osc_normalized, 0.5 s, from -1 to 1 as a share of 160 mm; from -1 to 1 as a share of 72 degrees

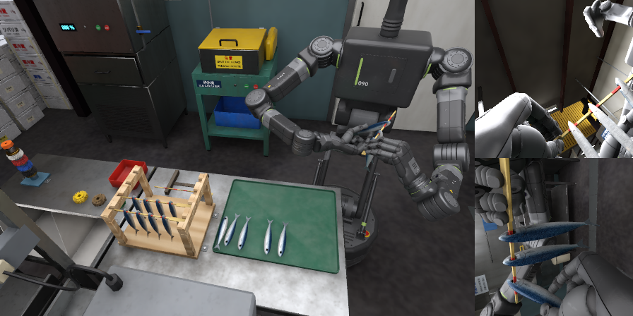R 317 7 287, -77 53 35, 20 72 -66, 8, tips 16 31 124, 15 62 125, 7 45 63, -10 43 56, -22 42 51. L 450 21 331, -36 -92 -17, 16 12 -98, 0, tips 15 -40 124, 20 -54 125, 5 -52 125, -12 -50 122, -27 -51 109. Base. Camera 1150 -55 876, -65 -34 -68, -41 91 -7

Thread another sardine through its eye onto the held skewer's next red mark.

[0.042, -0.017, -0.001, 0.000, 0.001, -0.007, 1.00, 0.000, -0.016, 0.006, -0.001, 0.016, 0.007, 0.000, 0.000, 0.000, 0.000, 0.000, 0.000, 0.000, 0.000, 0.000, 0.000, 0.000, 0.000, 0.000, 0.000, 0.000, 1.00, 0.000, 0.000, 0.000, 0.000, 0.000, 0.000, 0.000, 0.000, 0.000, 0.000, 0.000, 0.000, 0.000, 0.000, 0.000, 0.000, 0.000, 0.000]
